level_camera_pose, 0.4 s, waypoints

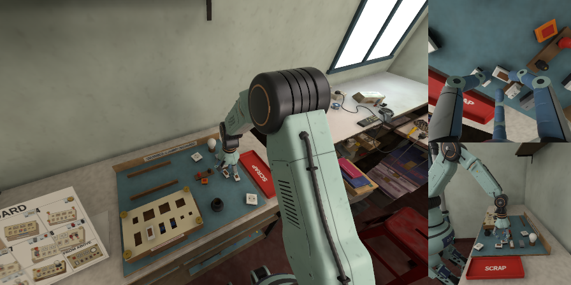R 64 659 483, 0 100 0, -53 0 85, 36, tips 0 -26 146, 23 13 146, -22 13 147. Base. Camera 732, 0 70 71, 100 0 0
R516665371500600500447500585036t500500500i500500500m500500500 B500500500

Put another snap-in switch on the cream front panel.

R516672371500600500447500585036m499500499
